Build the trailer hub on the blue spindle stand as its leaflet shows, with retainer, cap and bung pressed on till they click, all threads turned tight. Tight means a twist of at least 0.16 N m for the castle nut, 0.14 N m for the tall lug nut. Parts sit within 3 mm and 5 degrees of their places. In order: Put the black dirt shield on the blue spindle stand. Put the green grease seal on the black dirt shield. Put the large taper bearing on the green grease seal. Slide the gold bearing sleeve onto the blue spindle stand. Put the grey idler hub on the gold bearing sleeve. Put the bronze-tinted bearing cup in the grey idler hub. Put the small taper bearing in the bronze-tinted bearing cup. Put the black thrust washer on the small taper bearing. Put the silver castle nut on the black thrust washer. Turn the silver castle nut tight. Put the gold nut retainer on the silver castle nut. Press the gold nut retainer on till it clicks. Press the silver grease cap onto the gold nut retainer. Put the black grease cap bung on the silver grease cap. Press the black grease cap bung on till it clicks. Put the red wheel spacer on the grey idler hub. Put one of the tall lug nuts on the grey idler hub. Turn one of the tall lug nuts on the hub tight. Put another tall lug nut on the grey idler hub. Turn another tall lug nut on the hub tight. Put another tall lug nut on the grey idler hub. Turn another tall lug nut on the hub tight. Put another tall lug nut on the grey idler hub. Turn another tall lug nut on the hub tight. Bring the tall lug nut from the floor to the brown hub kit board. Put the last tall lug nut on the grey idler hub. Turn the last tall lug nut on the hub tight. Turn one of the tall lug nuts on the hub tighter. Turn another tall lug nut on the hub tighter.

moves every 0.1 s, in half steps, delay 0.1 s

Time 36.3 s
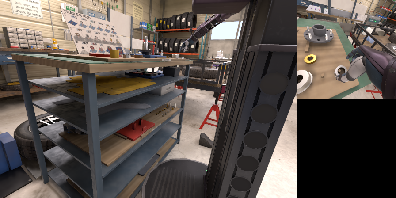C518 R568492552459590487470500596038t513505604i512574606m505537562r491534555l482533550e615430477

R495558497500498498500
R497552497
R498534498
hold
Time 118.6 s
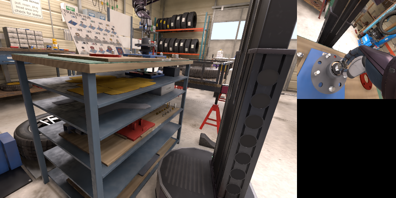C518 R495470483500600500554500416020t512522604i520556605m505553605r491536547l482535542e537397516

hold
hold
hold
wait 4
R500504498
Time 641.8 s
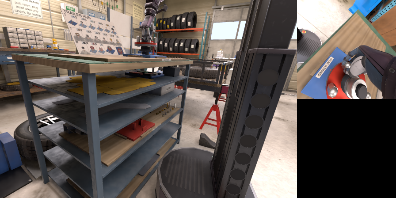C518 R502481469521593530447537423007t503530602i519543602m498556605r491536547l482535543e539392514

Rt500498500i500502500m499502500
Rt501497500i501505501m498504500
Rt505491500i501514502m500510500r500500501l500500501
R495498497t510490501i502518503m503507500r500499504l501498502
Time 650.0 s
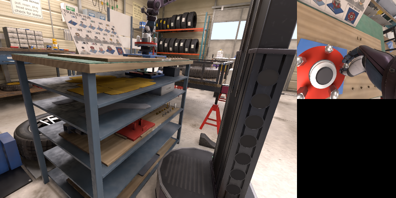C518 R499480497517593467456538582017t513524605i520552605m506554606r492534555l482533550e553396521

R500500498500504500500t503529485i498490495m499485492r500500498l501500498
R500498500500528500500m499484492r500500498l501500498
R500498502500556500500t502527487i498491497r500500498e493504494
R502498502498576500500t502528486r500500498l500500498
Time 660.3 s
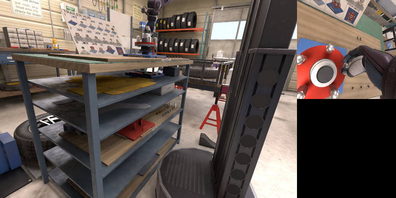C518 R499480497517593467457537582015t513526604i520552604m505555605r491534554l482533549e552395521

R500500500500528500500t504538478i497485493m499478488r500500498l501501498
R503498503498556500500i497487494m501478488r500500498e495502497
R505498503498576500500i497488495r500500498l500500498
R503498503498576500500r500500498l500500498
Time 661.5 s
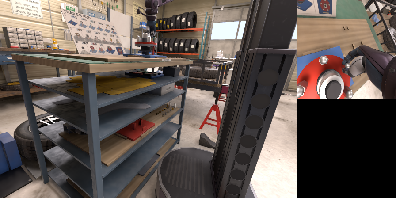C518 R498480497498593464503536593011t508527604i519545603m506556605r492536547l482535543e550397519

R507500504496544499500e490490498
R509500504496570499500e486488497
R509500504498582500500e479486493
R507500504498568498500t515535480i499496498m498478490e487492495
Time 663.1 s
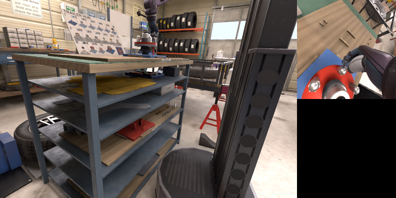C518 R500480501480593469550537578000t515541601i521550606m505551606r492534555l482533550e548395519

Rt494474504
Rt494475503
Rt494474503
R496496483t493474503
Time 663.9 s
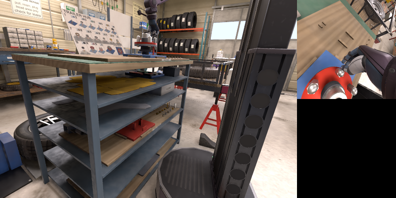C518 R501477502480593469551536578005t513532604i520549605m505550606r492534555l482533550e548393520

R499466487e495466505
R500482498t502510500
Rt505520499
Rt505520499
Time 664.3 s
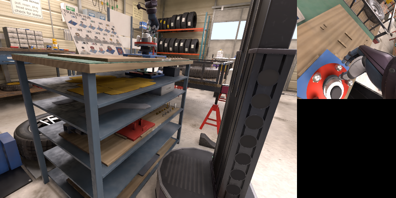C518 R500471500480593469550537578023t508514606i520549605m505550606r492534555l482533550e547386521

hold
R499494496500498500500
R497482493500488500500
R496472491500478500500t501493500i500508500m500507500e501474504
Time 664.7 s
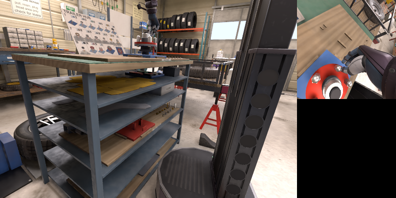C518 R500470500481593469550537579008t512529605i520549605m505550606r492534555l482533550e547386521

R494474489502468500500t501489500i500512500m500511500
R491484486500462500500
R491492486500458500500
R491496486500456500500
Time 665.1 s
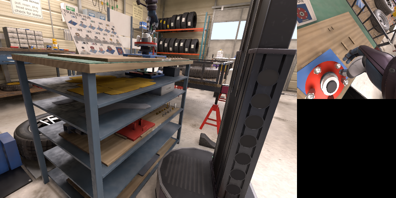C518 R499466498488593465532537587029t513519605i520560605m505560606r492534555l482533550e547382521

R491496486500456500500
R491498486500458500500
R491498486500458500500
R491498484500456500500e491490496
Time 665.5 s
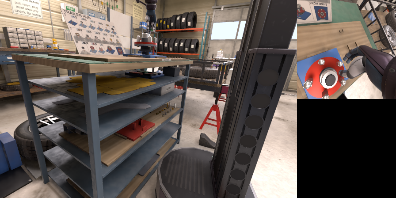C518 R498466496498593463506537593031t513518605i520561605m505561606r492534555l482533550e546382521

R491498484500456500500
R491496484500456500500
R491498484500458500500
R491498484500458500500
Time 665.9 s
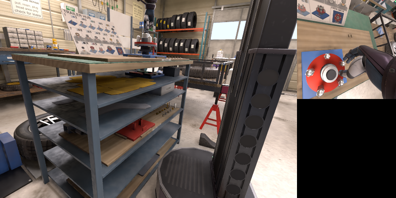C518 R496466493509593464480537591031t513518605i520561605m505561606r492534555l482533550e544380520

R491498484500458500500
R493498484500458500500
R493498484500458502500
R493500484500458502500e495494497
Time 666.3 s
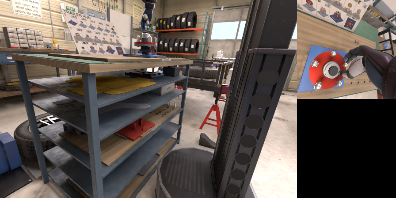C518 R495466491519593468455537581031t513518605i520561605m505561606r492534555l482533550e544380520

R491500484500458500500e493490496
R491498484500456500500e493490496
R491498484500456500500
R491498484500456500500e502508500
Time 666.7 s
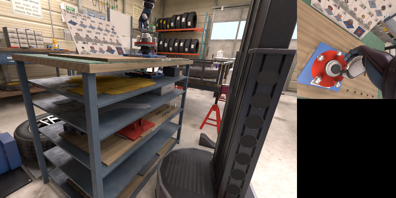C518 R493466488527593474434537565031t513518605i520561605m505561606r492534555l482533550e542378519

R493498484500458500500e502510500
R494500482500458500500e502510500
R494500482500458500500e495500497
R492500482500458500500
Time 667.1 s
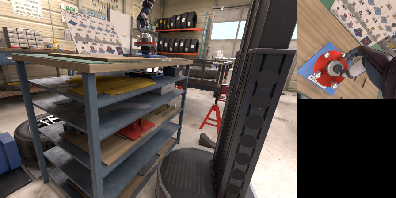C518 R492466486533593482419537544031t513518605i520561605m505561606r492534555l482533550e542379519

R491498484500458500500
R493498484500458500500
R494498482500456500500
R494498482500456500500
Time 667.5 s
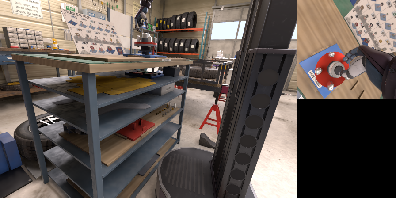C518 R490466483537593494409538517031t513518605i520561605m505561606r492534555l482533550e540379517

R494498482500458500500
R494498482500458500500
R494498482500458500500e493508494
R494498482500456500500
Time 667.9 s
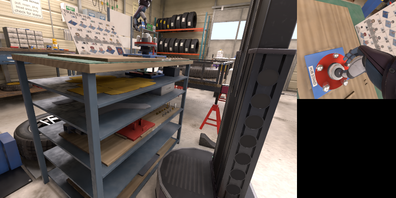C518 R489466481537593503408538494031t513518605i520561605m505561606r492534555l482533550e538378516

R496500483500458500500
R495500485500458500500
R496500483500458500500
R494500482500456500500
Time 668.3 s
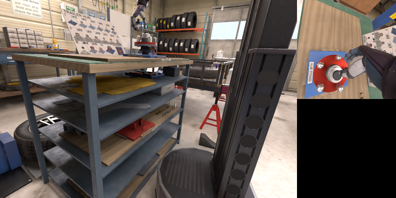C518 R488466479535593513413538468031t513518605i520561605m505561606r492534555l482533550e537379515

R494500482500456500500
R496502483500458500500
R496502483500458500500
R496504483500458500500
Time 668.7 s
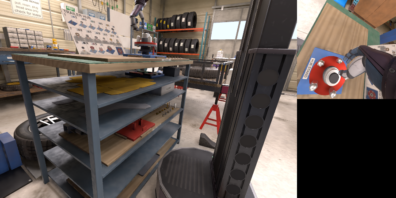C518 R486466476530593522425538445031t513518605i520561605m505561606r492534555l482533550e534380513

R495506485500456500500
R495514485500460500500
R497530487500468500500e487518485
R498540491500480500500e485524483
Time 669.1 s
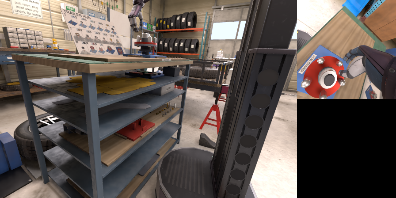C518 R485469474523593530444538426031t513518605i520561605m505561606r492534555l482533550e531383510

R499530496
hold
hold
R503498497
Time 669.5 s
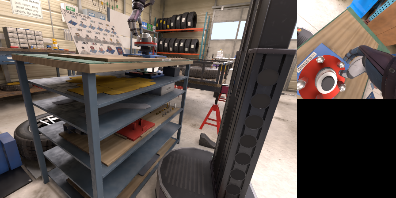C518 R484473473522593531448538424031t513518605i520561605m505561606r492534555l482533550e530385509

hold
R503510495
R504524493
R506534493
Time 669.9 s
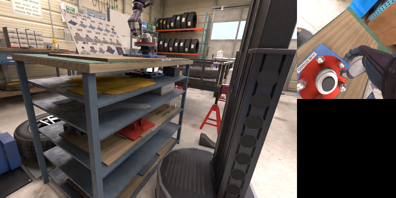C518 R485474473522593531447538424031t513518605i520561605m505561606r492534555l482533550e530385509

R503536495t500504500i500497500m500497500
R503526497t500507500i500488500m500489500
R500514498m500491500
Rt500506499i499493499m500493499
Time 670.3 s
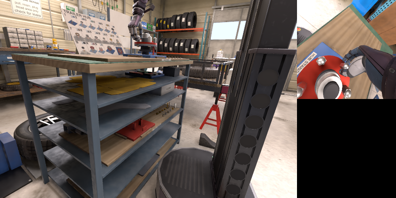C518 R485480472522593531447538424020t513522605i521554606m505555606r492534555l482533550e529390507

Rm500497498
R502500498t501521493i498492497m500489495r500500498l500500498
Rt503531486i498486494m499484492
R500500498502520500500m499483492r500500497l501500498
R498500498502550500500m499482491l501500498
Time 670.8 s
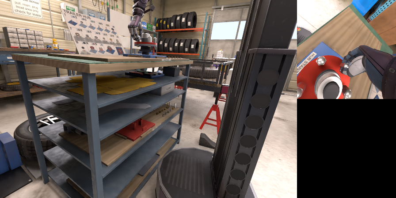C518 R485480472521593531447537424013t514526604i520548604m505554606r492534554l482533549e529390507

R498498498502574500500t502530486i497489496m500481491r500500498
R496498499500582500500t503532484m500480490r500500498l500500498e503492505
R498498500500562500500t503528487i498493497m498482491r500500498l500500498
Rt506527488i498494498r500500498
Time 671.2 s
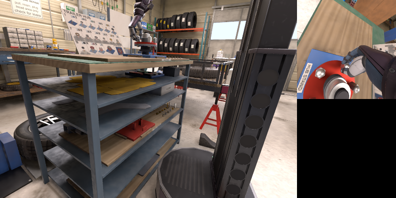C518 R485480472532593518419537455011t510526604i519545604m502554606r492534551l483533546e530389508

R499498496502510498500i499495498r500500498l500500498
Rt507528487i498494498m504480491r500500498
Rt507530486i498493497m503479490r500501498l500501499
R501500496t507529486m500480490l500501499
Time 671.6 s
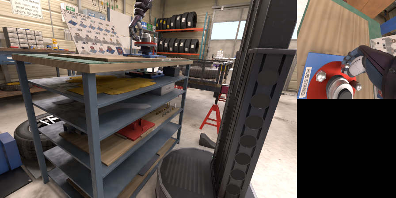C518 R484480472533593516415537462012t510526604i519545604m507555606r492534549l482533544e530389508

R501500496500510498500t507524490i499496498m495484493r500501499l500501499
R500498498500536498500t507521492i500499499m495486494
R498498500500564498500t507522491m496485493r499501499l500501499
R496500501500578498500t508524490i500498499m498482491
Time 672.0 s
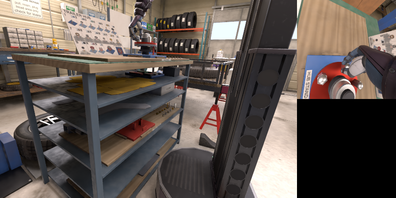C518 R484480472536593508409536479009t513528603i519545603m506555606r492535547l482534543e531390508

R496500501502574498500t504522490i499493497m498481491
R502500502502548498500t499519489i498490495r500501500
Rt500515492m500487494
Rt500512493m502488494
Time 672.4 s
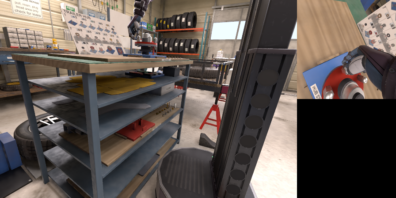C518 R482480471536593496408537510000t515542598i519547604m502548604r491536547l482535543e531393508

Rt501510495i498489496m502489495
Rt501508496i499490496m501490495
Rt500503498i500493497m500493496r500500501l500500501
Rt499490503i501502499m500502499r500499504l501498502
Rt498477506i501511501m500511501r500498506l501499504
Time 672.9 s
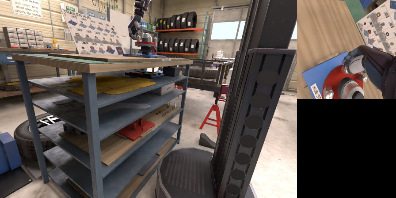C518 R483480471536593496408537511000t515543598i520548604m505548604r491536547l482535543e532393508

Rt497474507i500513502m500513502r500499503l501499506
Rt496477504i500510501m500511501r500500502l500499505
R500500500m500504500r500500502
Rt499497500
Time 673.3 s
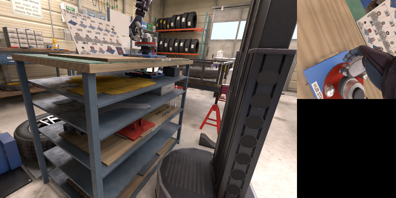C518 R484480472537593496408537511029t513519605i520560606m505561605r492535552l482533549e532393508

Rt500502500m500499500r500500502
hold
Rr500500501
Rr500499501
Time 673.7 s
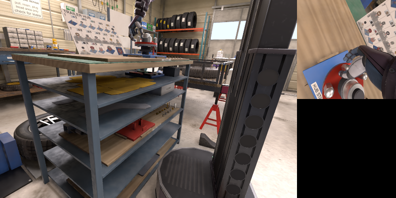C518 R484480472537593496408537511032t512517605i520561605m505562605r492535555l482532550e532393508

hold
hold
R503500503500458500500e496484501
R506500510500414500500
R505498507500386500500
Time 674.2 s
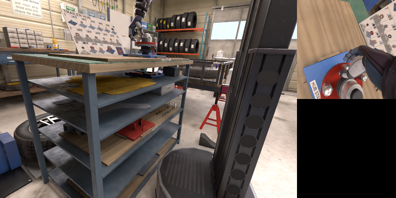C518 R484480473537593502407537497031t512517605i520561605m505561605r492534556l482532550e531392508

R504498499500384500500
R506498493500382500500
R508500493500382500500
R510500494500382500500
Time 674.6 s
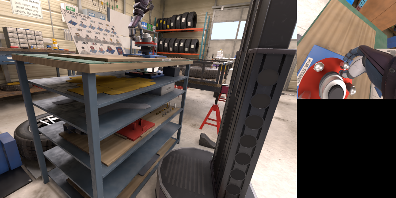C518 R485480474526593527435537434031t513518605i520561605m505561605r492534556l482532550e530389508

R511500496500382500500e494514490
R511498498500380500500e492512488
R508498500500388500500t500506500i500495500m500495500e492508488
R506498499500424500500t500512500i500489500m500489500
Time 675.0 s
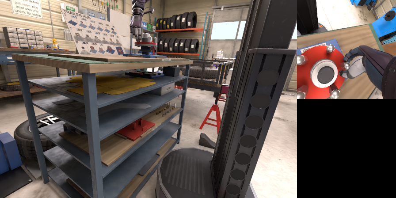C518 R485480474500593537499537407031t512518605i520561605m505561605r492534556l482532550e529392506

R502500498t500509500i500491500m500491500
Rt501511497i499496499m500496499r500500499
Rt502522491i498493497m499490495r500500498l500501498
Rt504533482i498487494m499484491r500500497l501500498
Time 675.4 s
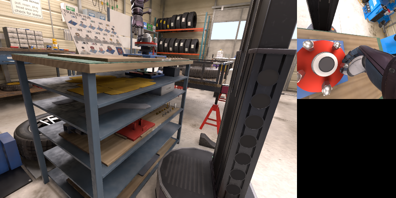C518 R485480474491593536521537410015t513526605i520552605m505556606r492534555l482532550e528392505

R501500496500504500500t503529485i498488495l501500498
R499498496502530500500t502526487i499489496m500483492r500500498l501500498
R497498493502558500500t502528487m500482492r500500498
R497498493502578500500t503531483i498488495m500480491r500500498l500500498
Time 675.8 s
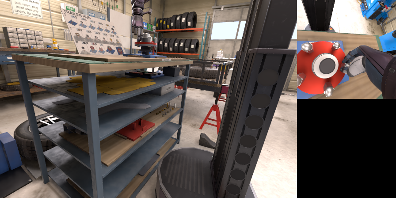C518 R486481474496593537511537408012t513528604i520549603m504556605r492534552l483533547e528393505

R497498493502578500500t505535480i498488495m500478490r500500498l500500498e504486509
R497498495502554500500t507537478i498489495m500477488r500500498
Rt510537478i498491496r500500498l500501498
Ri498495498m502476488r500501498
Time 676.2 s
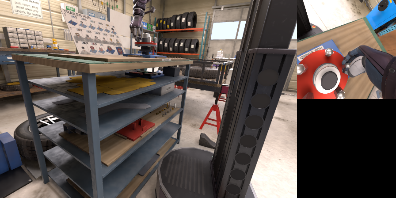C518 R486481474511593535473537411010t508528603i519544602m503557605r492533550l482533545e530391507

hold
hold
R495498495502530500500t512535480r500501499l500501499
R493498494502562500500
R493498494504582501500e496482501
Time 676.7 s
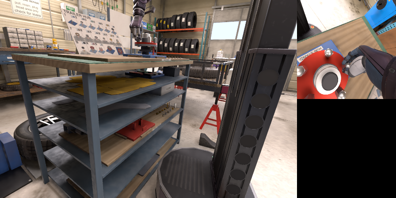C518 R486481473513593534468536412010t507528603i519544602m503557605r492535548l482534543e530391507

R493498496504580501500t513535481i499496498m501477488r499501499e492480498
R495498497502554500500t515534481i500498498m500477489
R495498497i500499500m500475488
Rt517533482m498474487
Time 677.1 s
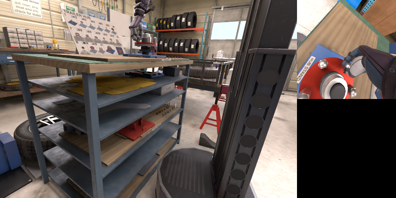C518 R486481473527593524432536436010t504529603i519543602m506559605r491536547l482535543e530388508

R497498493504502499500
Rt519532482i499499499m494474487
Rm495476488
R494498499t513530484i499493496m496475487
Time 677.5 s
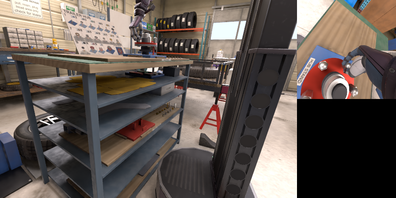C518 R486481473528593523431536438006t510531603i518543602m508557605r491536547l482535543e530388508

Rt499514493m499488495
Rt497508496i498486495m499493497r500500501l500500501
Rt496494503i499496499m499502501r500500503l501499503
Rt496477507i500507501m500511503r500498506l501498506
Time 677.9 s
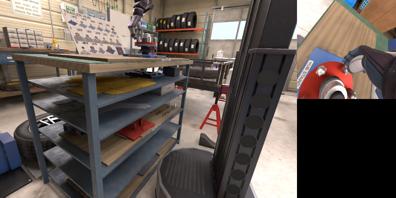C518 R485480471528593524430537438000t517547597i519551604m506546602r491536547l482535543e529388507

Rt496472507i501511501m501514503r500499504l500499503
Rt497473505m500513502l500500502
Rt496480501m499507501r500500502l500500501
Rt499493500m499502500
